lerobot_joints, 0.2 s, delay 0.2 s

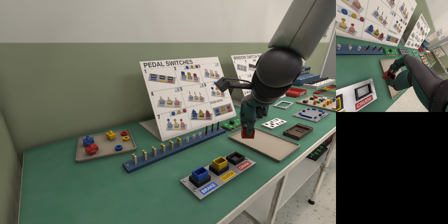R joints 63 42 18 126 44 -38 -35, 323 -346 88, -5 -12 -99, 38 -92 9, 16, tips 15 32 124, 23 64 125, 6 63 125, -10 42 56, -22 41 51. Torso joints 763. Base. Camera 265 191 330, 50 -78 -36, -84 -54 0
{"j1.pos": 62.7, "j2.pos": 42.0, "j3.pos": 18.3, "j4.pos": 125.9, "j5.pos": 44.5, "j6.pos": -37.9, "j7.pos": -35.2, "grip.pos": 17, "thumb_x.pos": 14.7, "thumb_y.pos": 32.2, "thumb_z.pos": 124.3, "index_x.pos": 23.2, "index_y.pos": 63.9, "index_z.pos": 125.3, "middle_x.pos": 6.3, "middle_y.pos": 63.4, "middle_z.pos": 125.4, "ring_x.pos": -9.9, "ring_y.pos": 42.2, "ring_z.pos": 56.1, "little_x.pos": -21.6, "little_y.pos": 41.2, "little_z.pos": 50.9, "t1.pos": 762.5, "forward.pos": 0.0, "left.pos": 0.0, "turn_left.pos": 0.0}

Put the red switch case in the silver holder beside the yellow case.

{"j1.pos": 69.9, "j2.pos": 42.9, "j3.pos": 22.5, "j4.pos": 131.7, "j5.pos": 19.7, "j6.pos": -40.1, "j7.pos": -34.3, "grip.pos": 2, "thumb_x.pos": 17.0, "thumb_y.pos": 54.6, "thumb_z.pos": 115.5, "index_x.pos": 22.6, "index_y.pos": 54.0, "index_z.pos": 121.6, "middle_x.pos": 5.2, "middle_y.pos": 51.4, "middle_z.pos": 120.5, "ring_x.pos": -10.0, "ring_y.pos": 42.4, "ring_z.pos": 56.0, "little_x.pos": -20.9, "little_y.pos": 40.4, "little_z.pos": 51.5, "t1.pos": 762.7, "forward.pos": 0.0, "left.pos": 0.0, "turn_left.pos": 0.0}
